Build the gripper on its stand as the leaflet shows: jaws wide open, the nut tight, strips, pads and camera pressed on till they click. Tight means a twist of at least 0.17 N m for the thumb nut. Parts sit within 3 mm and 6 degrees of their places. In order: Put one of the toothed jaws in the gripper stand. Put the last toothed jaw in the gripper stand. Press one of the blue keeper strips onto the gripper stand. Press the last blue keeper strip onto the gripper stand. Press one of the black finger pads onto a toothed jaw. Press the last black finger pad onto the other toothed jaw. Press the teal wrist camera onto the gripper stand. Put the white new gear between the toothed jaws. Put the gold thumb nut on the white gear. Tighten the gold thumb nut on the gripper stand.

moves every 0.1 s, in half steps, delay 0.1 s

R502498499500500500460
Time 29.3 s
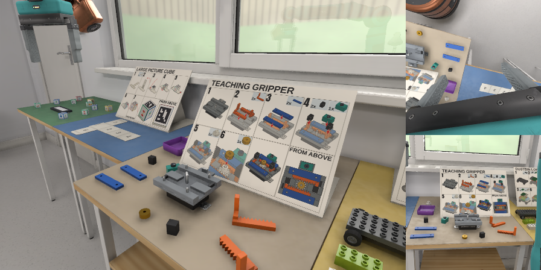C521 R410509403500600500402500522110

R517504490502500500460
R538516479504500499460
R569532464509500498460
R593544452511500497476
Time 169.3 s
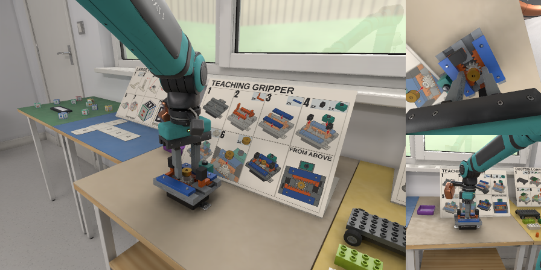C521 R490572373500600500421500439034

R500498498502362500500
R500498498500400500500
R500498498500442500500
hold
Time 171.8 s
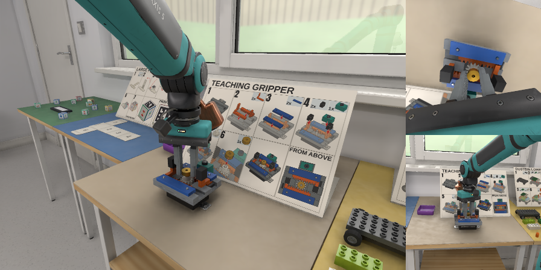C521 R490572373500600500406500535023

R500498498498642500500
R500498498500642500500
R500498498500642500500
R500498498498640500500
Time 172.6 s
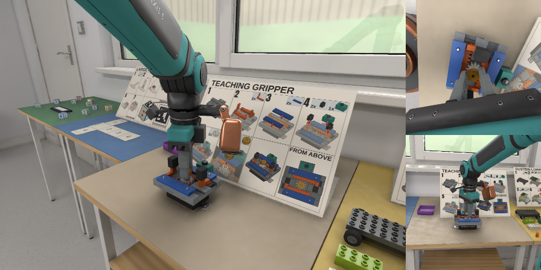C521 R490572373500600500530500595023

R500498498498634501500
R500498498500598502500
R500498498500558502500
hold
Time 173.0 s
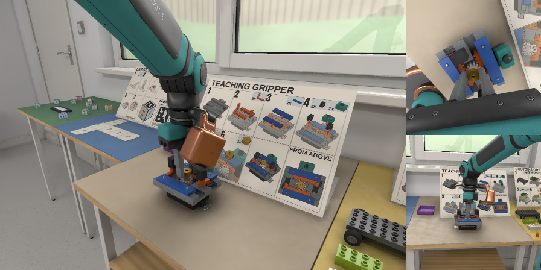C521 R490572373500600500585500552023

hold
hold
hold
R500498498500502500514
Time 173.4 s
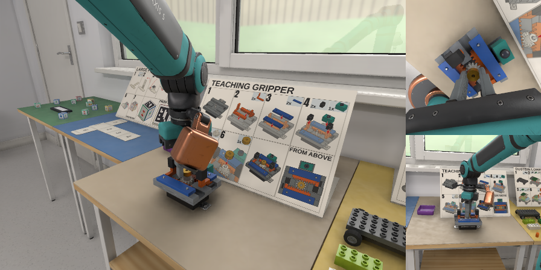C521 R490572373499600500590500544023

R500498498500502500513
hold
hold
R499494498
R499470498500500498500
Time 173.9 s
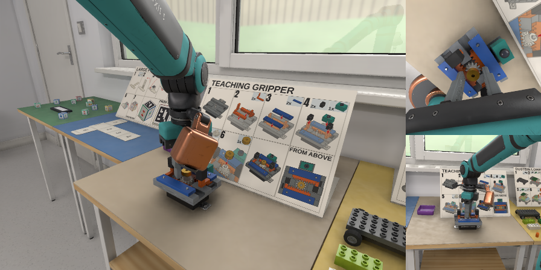C521 R490572373499600500590501543036

R499442498505500497500
R498420493511500497500
R495414486520500493500
R493420480531500491500
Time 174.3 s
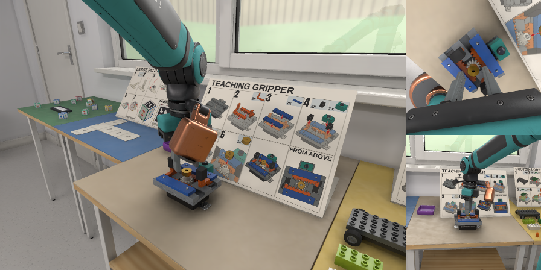C521 R490566372501600502590499543036

R492428473540500488500
R491434469545500487500
R491438469547500485524
R491440469545500487500
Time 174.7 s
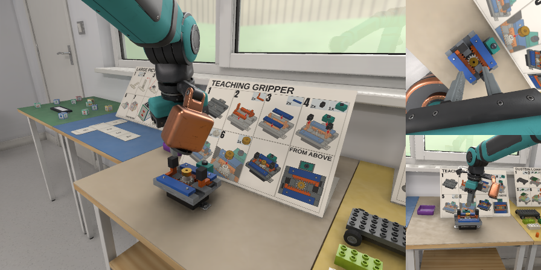C521 R489554369506598520590486541036

R492440473540500488500
R493434480529500491500
R495434486520500495500
R498448493
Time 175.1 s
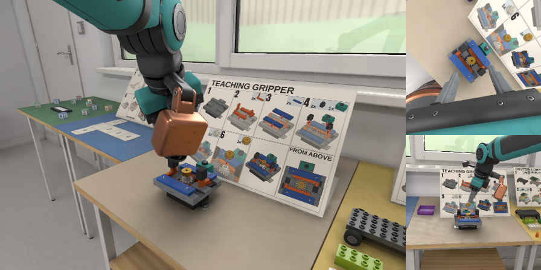C521 R488545365512590541589471537060

R499468496
hold
R499494498500500498500
hold
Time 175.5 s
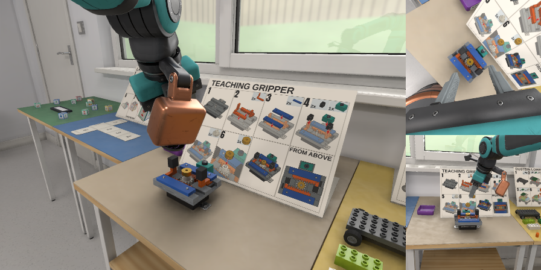C521 R488539364513588545588469535060

hold
R500498498
hold
hold
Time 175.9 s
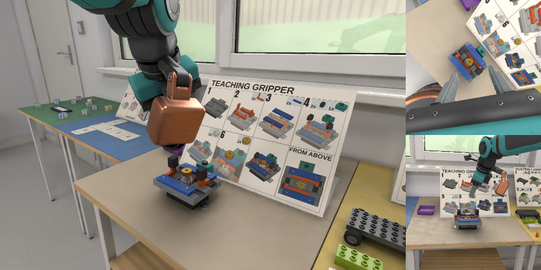C521 R488539364514588545588468535060

hold
hold
hold
hold
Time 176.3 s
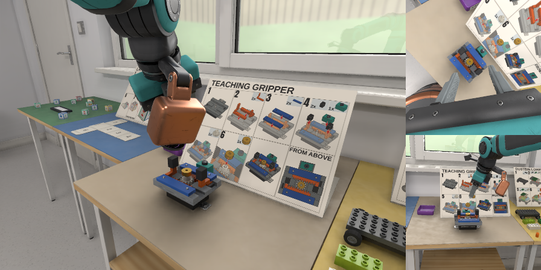C521 R488539364514588545588468535060

hold
hold
hold
hold
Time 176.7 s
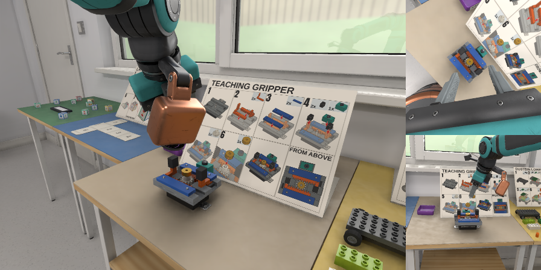C521 R488539364514588545588468535060

done
